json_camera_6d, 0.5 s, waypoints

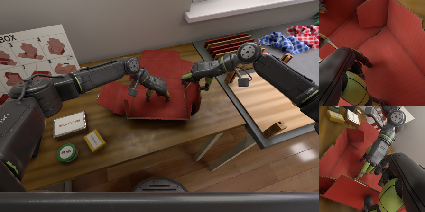R 133 -73 623, -23 51 83, -96 -23 -13, 30, tips 16 16 107, 16 78 108, 6 44 74, -10 40 66, -21 39 60. L -5 -29 723, 1 54 84, -100 0 1, 53, tips 16 2 125, 15 -89 125, 6 -43 73, -10 -40 64, -21 -39 59. Base. Head 0 57. Camera 1409, 0 -54 -84
{"right": {"position": [0.133, -0.073, 0.623], "rotation": [-0.125, 0.830, -0.543, -0.964, -0.231, -0.132], "gripper": 0.030, "thumb": [0.016, 0.016, 0.107], "index": [0.016, 0.078, 0.108], "middle": [0.006, 0.044, 0.074], "ring": [-0.010, 0.040, 0.066], "little": [-0.021, 0.039, 0.060]}, "left": {"position": [-0.005, -0.029, 0.723], "rotation": [-0.007, 0.845, -0.535, -1.000, -0.001, 0.012], "gripper": 0.053, "thumb": [0.016, 0.002, 0.125], "index": [0.015, -0.089, 0.125], "middle": [0.006, -0.043, 0.073], "ring": [-0.010, -0.040, 0.064], "little": [-0.021, -0.039, 0.059]}, "base": [0.000, 0.000, 0.000], "head": [-0.002, 0.999]}

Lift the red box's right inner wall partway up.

{"right": {"position": [0.118, -0.076, 0.621], "rotation": [-0.125, 0.830, -0.543, -0.963, -0.232, -0.133], "gripper": 0.030, "thumb": [0.016, 0.016, 0.107], "index": [0.016, 0.078, 0.108], "middle": [0.006, 0.044, 0.074], "ring": [-0.010, 0.040, 0.067], "little": [-0.021, 0.039, 0.060]}, "left": {"position": [-0.007, -0.019, 0.734], "rotation": [-0.011, 0.841, -0.540, -1.000, -0.022, -0.013], "gripper": 0.055, "thumb": [0.015, 0.001, 0.124], "index": [0.015, -0.095, 0.125], "middle": [0.006, -0.043, 0.073], "ring": [-0.010, -0.040, 0.064], "little": [-0.021, -0.039, 0.059]}, "base": [0.000, 0.000, 0.000], "head": [-0.002, 0.998]}
